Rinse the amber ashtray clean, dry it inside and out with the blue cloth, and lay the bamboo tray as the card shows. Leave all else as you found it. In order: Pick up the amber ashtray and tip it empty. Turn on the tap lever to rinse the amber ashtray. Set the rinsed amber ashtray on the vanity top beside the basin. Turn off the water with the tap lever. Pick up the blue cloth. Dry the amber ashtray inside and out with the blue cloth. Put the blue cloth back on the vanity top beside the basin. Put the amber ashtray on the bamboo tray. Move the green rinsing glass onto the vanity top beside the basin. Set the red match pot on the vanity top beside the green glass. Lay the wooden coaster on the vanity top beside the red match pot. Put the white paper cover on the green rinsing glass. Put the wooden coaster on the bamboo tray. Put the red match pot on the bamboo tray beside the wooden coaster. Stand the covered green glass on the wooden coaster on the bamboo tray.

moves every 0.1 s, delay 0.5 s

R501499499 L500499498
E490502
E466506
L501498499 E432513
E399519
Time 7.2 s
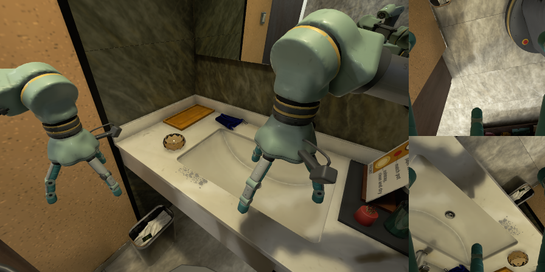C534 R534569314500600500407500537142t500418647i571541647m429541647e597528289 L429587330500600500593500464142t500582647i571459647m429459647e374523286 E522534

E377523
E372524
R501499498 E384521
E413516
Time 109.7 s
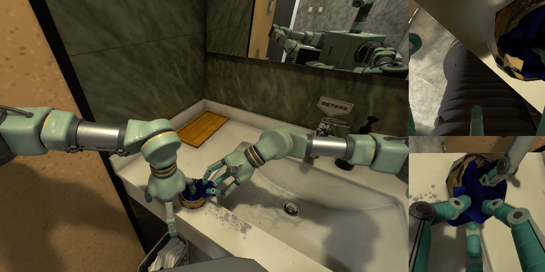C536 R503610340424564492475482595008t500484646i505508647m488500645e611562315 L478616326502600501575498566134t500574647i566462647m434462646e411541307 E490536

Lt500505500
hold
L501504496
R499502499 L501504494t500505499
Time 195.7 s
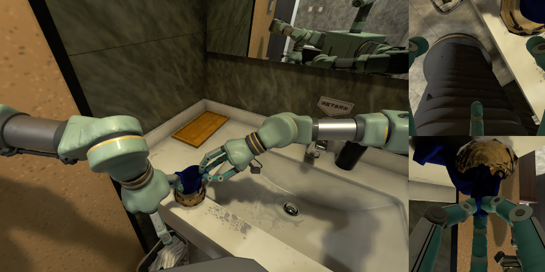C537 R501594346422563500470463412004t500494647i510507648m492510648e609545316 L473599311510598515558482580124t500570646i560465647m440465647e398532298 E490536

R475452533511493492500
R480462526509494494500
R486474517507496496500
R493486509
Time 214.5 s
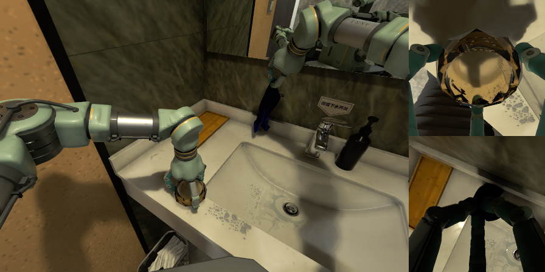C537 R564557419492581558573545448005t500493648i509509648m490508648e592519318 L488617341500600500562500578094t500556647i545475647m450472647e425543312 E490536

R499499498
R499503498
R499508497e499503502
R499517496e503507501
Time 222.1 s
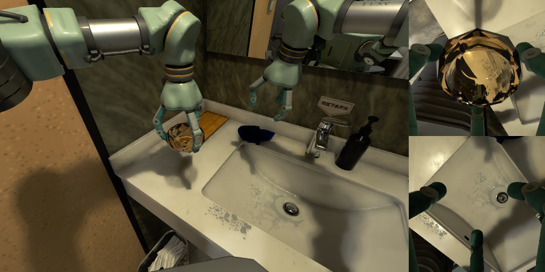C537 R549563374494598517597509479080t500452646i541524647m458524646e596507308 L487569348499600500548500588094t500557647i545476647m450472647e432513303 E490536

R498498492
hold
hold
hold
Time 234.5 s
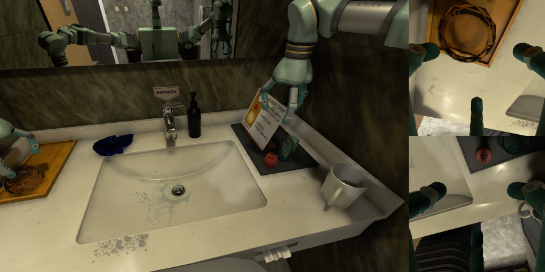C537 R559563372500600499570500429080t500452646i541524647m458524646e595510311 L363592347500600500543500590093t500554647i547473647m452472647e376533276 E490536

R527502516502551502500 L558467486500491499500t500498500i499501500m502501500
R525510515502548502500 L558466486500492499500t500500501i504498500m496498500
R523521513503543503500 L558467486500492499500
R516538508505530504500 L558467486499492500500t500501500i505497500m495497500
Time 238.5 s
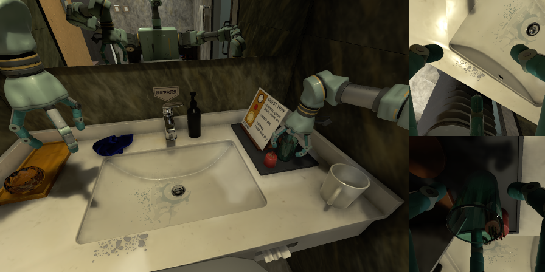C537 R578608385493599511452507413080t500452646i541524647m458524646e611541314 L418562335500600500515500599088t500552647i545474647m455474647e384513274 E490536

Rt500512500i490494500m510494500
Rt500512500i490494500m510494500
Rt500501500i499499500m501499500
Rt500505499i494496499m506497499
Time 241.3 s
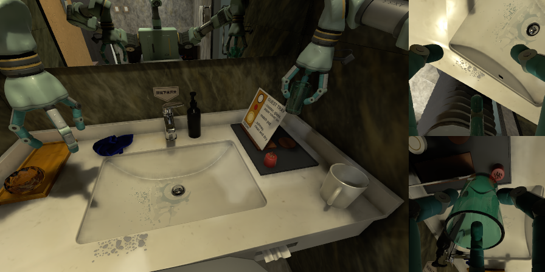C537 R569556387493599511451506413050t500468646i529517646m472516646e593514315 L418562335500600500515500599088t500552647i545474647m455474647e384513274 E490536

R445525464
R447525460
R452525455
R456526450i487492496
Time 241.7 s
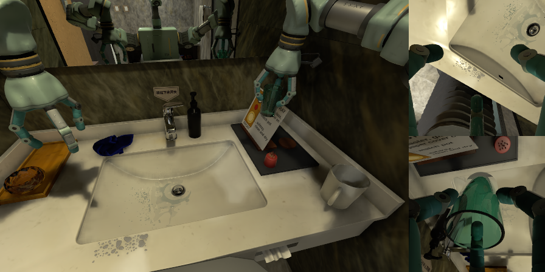C537 R548562384493599511451507413050t500467646i530516646m472516646e588515318 L418563335500600500515500599088t500552647i545474647m455474647e384513274 E490536

R462525446
R467525442
R473524439
R477524437
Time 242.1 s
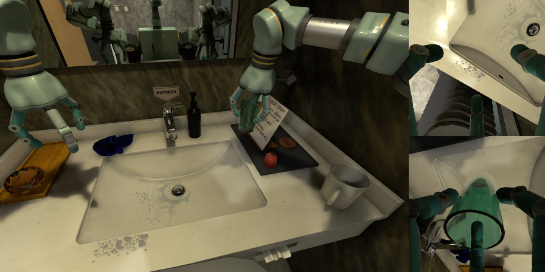C537 R530571372493599512451507413050t500467646i530516646m472516646e588517319 L418563335500600500515500599088t500552647i545474647m455474647e384513274 E490536

R482522435e499506503
R487522433e498505503
R491520432e498505504
R495521433e495506505
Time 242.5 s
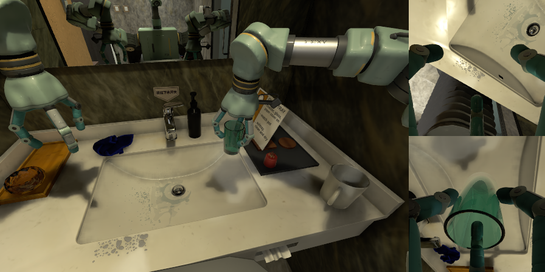C537 R519579355493599512451507413050t500468646i530517646m472516646e588520320 L418563335500600500515500599088t500552647i545474647m455474647e384513274 E490536

R498524442
R499529453
R500532470
R500534483
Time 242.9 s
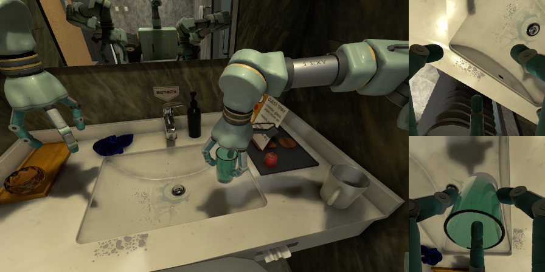C537 R514587334493599512451507413050t500468646i530517646m472516646e588521321 L418562335500600500515500599088t500552647i545474647m455474647e384513274 E490536

R500534493
R500532497
R500525498
R501518499
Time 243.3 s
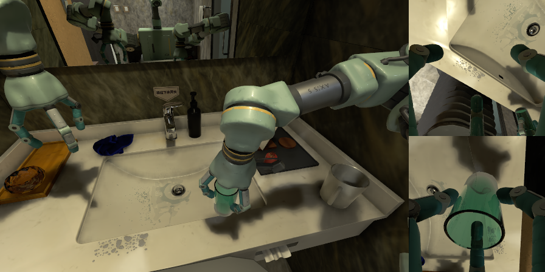C537 R513596317493599512451507413050t500468646i530517646m472517646e585524324 L418562335500600500515500599088t500552647i545474647m455474647e384513274 E490536

R501511499
R501508499t500508498i490494497m508495498
Rt500503499i496498499m503498499
Rt500499500i501500500m499500500
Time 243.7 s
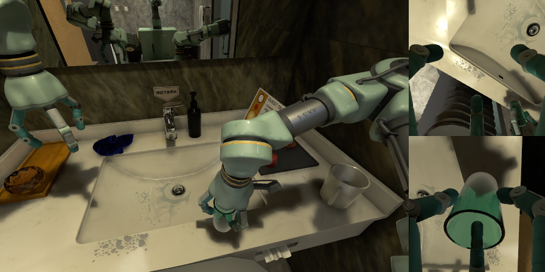C537 R513607316493599511451506413050t500468646i530517646m472517646e583532327 L418562335500600500515500599088t500552647i545474647m455474647e384513274 E490536

Rt500498500i502501500m498501500
Rt500497500i503501500m497502500
Rt500496500i504502500m497502500
Rt500487500i510506500m490506500
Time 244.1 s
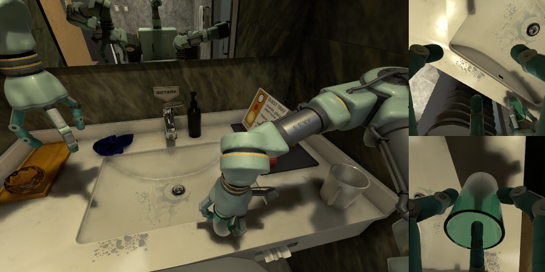C537 R513610316493599511451506413051t500467646i530517646m472517646e582534328 L418562335500600500515500599088t500552647i545474647m455474647e384513274 E490536

Rm490506500
hold
hold
hold
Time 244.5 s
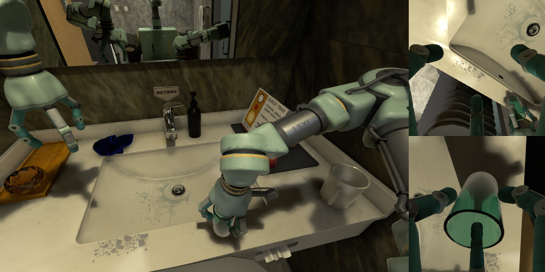C537 R513610316493599511451506413057t500464646i533519647m469518646e582535328 L418562335500600500515500599088t500552647i545474647m455474647e384513274 E490536

hold
Rm499500501
hold
R501499499
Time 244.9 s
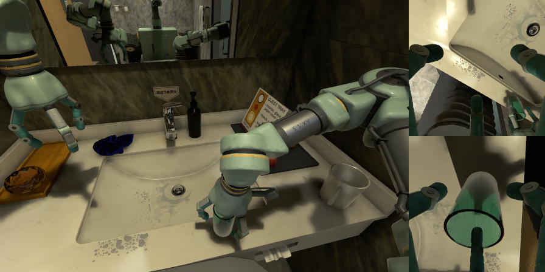C537 R513610316493599511451506413079t500452646i541524647m460524646e582534328 L418562335500600500515500599088t500552647i545474647m455474647e384513274 E490536

hold
hold
R501490499499500500500
R501479500497500498500
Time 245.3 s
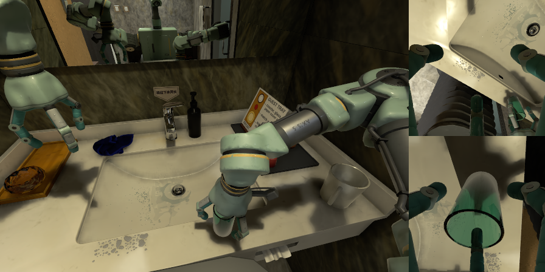C537 R513610316493599511451506413080t500452646i541524647m458524647e582534328 L418562335500600500515500599088t500552647i545474647m455474647e384513274 E490536

R501461504494500496500e501472491
R500450510491501494500t500504500i496498500m504498500
R500454528491502495500t500505500m509495500
R501468546493504497500t500505500i496497500m504497500
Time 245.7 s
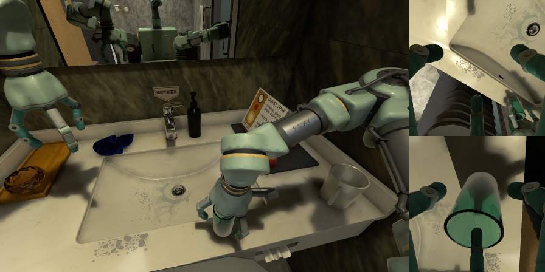C537 R513610316493599511451506413080t500452646i541524647m458524647e582534328 L418562335500600500515500599088t500552647i545474647m455474647e384513274 E490536

R507485560496505499500t500505500i496497500m505497500
R515496567499506499500t500505500i496497500m503498500
R523501567500506500500i496498500
R529503566501506500500t500503499i495498499m506497498
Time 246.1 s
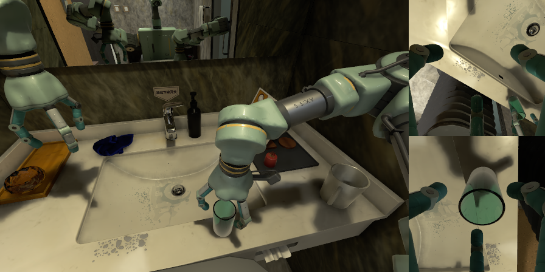C537 R513597319498600504451502413074t500455646i539523647m461522647e583525325 L419562335500600500515500599088t500552647i545474647m455474647e384513274 E490536

R533503564501506500500t500501500i498499500m501500500 L501498498
R536503562501506500500
R541503559501507499500
R547504554501507500500m499500500
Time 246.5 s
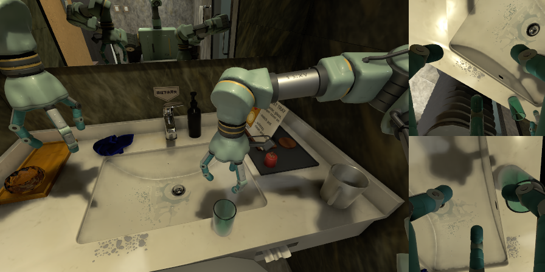C537 R516594339500600499446499416063t500461647i535520647m466519647e585525324 L418563335500600500515500599088t500552647i545474647m455474647e384513274 E490536

R554504545501507500500
R561504535501506500500
R566503524501506500500
R567503515501506499500
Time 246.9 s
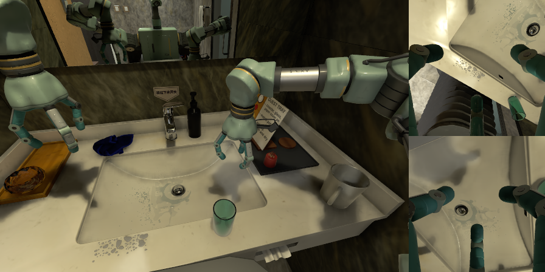C537 R527595360499600499440499420060t500462646i533519647m468519647e588528324 L419562335500600500515500599088t500552647i545474647m455474647e384513274 E490536

R557502509501505499500
R543501505500504499500
R525500502
R511499500500501500500
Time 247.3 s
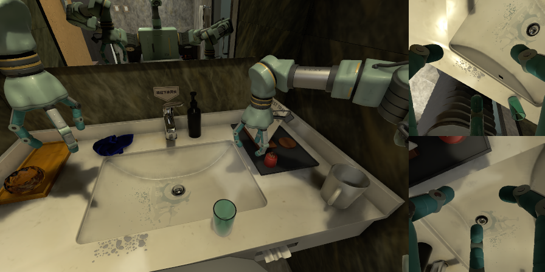C537 R546597374499600500434499425060t500462646i533519647m467519647e594531322 L419562335500600500515500599088t500552647i545474647m455474647e384513274 E490536

R503499499
hold
hold
hold
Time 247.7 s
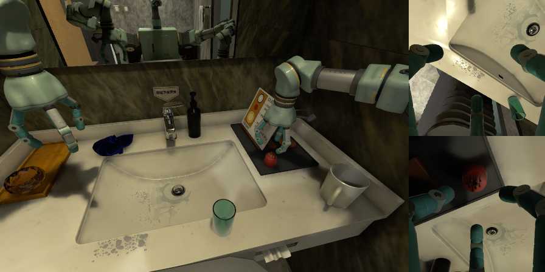C537 R561598377500600500431500428060t500462646i533519647m467519647e601532318 L418562335500600500515500599088t500552647i545474647m455474647e384513274 E490536

R500504499
R500510499
R500520499
R500527499
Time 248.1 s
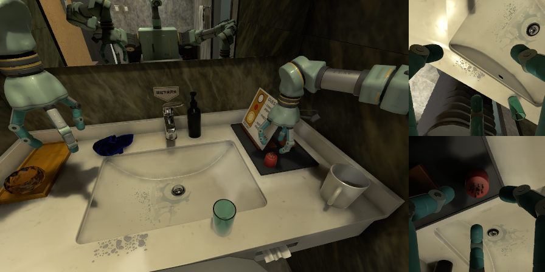C537 R562598377499600500431500428060t500462646i533519647m467519647e602532318 L418562335500600500515500599088t500552647i545474647m455474647e384513274 E490536

R500529499
R500527499
R500523499e496509505
R500520499e496509505
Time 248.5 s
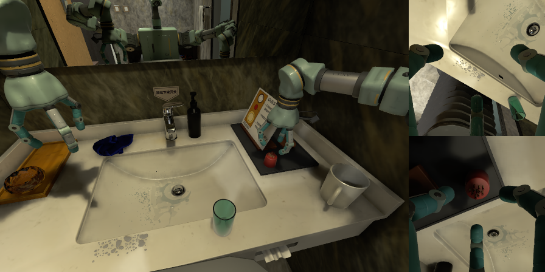C537 R562601377500600500430500428060t500462646i533519647m467519647e602534318 L419562335500600500515500599088t500552647i545474647m455474647e384513274 E490536

R500516498
R500512498
R500506499
hold
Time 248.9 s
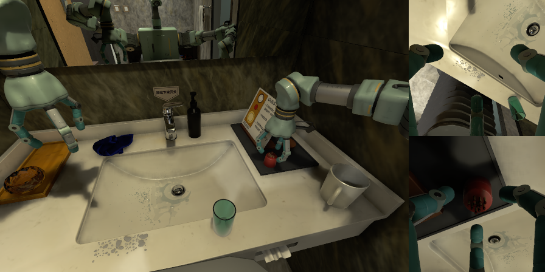C537 R562610377500600500430500428060t500462646i533519647m467519647e602539319 L418562335500600500515500599088t500552647i545474647m455474647e384513274 E490536

hold
R499499499500500499500t500504500i496498500m504498500
Rt500512500i490494500m511494500
Ri490494500
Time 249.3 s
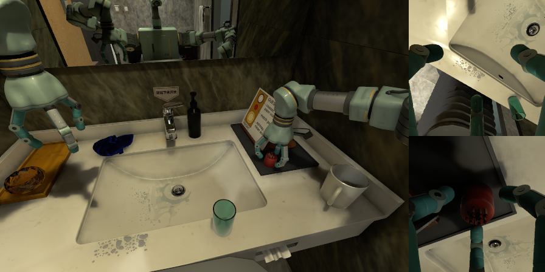C537 R562615377500600500431500428060t500462646i533519647m467519647e602541320 L419563335500600500515500599088t500552647i545474647m455474647e384513274 E490536

Rt500512500i490494500m510494500
Rt500503499i495498498m504497498
Rt500504498i492496497m508496497
Rt500507497i489494495m511494495
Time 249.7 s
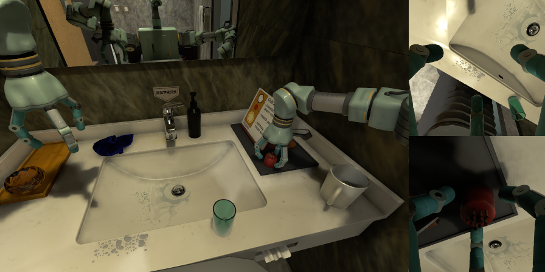C537 R562616377500600500430500428052t500466647i530517647m470517647e602541320 L418563335500600500515500599088t500552647i545474647m455474647e384513274 E490536

hold
hold
hold
hold
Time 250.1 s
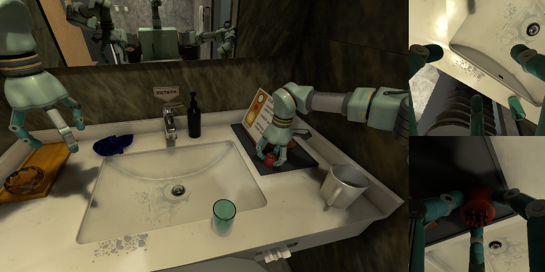C537 R562616377500600500430500428038t500473646i524514646m477513647e602541320 L418563335500600500515500599088t500552647i545474647m455474647e384513274 E490536

R500497498
hold
hold
hold
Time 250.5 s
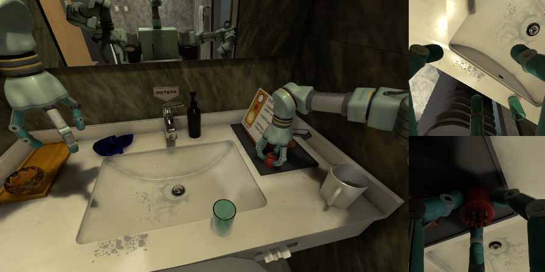C537 R562616377500600500430500428037t500474646i523513646m477513646e602541320 L418563335500600500515500599088t500552647i545474647m455474647e384513274 E490536

hold
R500490499
R498480499
R492464499500499501500
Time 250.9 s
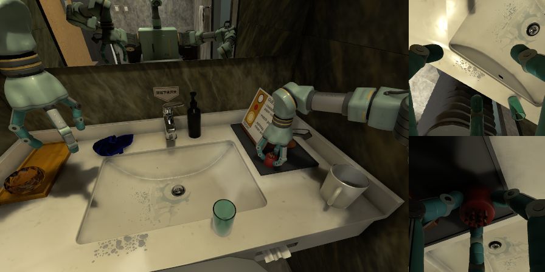C537 R562615377500600500430500428037t500474646i523513646m477513646e602541320 L418563335500600500515500599088t500552647i545474647m455474647e384513274 E490536

R482454498500498501500
R464458498500496501500
R447470497500495500500
R435482494500493500500
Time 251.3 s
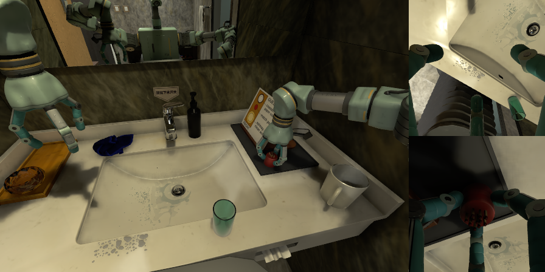C537 R562614377500600500430500428037t500474646i523513646m477513646e602540320 L418563335500600500515500599088t500552647i545474647m455474647e384513274 E490536

R431489490500493500500
R432491484500493500500
R434491477500493500500
R437489470500492500500
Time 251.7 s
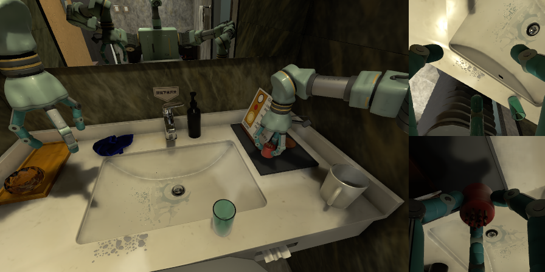C537 R553601377499600500433500426037t500474646i523513646m477513646e597533321 L418562335500600500515500599088t500552647i545474647m455474647e384513274 E490536

R440489463500492500500
R445489456500492500500
R451490450500493500500
R458490444500493501500
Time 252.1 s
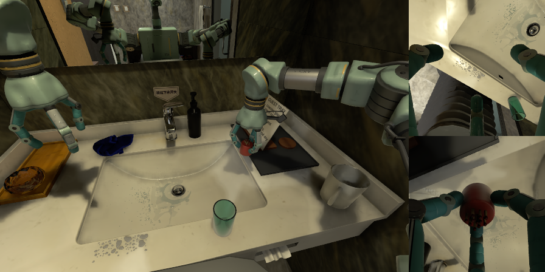C537 R531598372500600500439500421037t500474646i523513646m477513646e585530326 L419563335500600500515500599088t500552647i545474647m455474647e384513274 E490536

R463489440500493501500
R468489437500492501500t500507497i491494496m511496496
R471489435500492500500e482488499
R475490434499493500500e480488499
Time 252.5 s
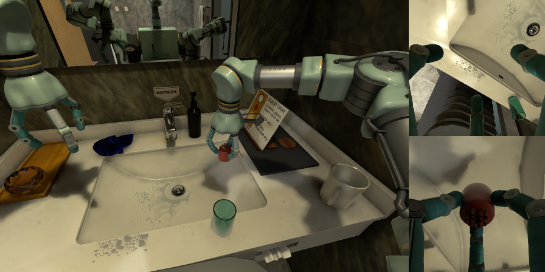C537 R513595359500600500446500416037t500474646i523513646m477513646e576527328 L419563335500600500515500599088t500552647i545474647m455474647e384513274 E490536

R478492433499493500500
R484497433499493500500
R490504436500493500500
R496515451500495500500
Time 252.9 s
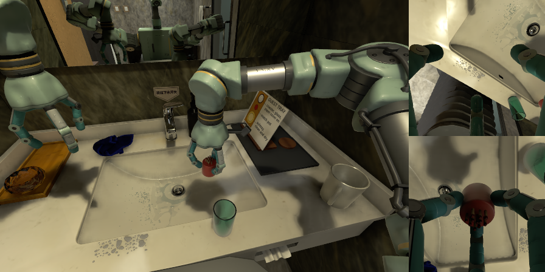C537 R501592340500600501453501412037t500474646i524513646m478513646e570524328 L419563335500600500515500599088t500552647i545474647m455474647e384513274 E490536

R500524469
R501530485499498501500
R501533495i489495496m509494496
R501534498
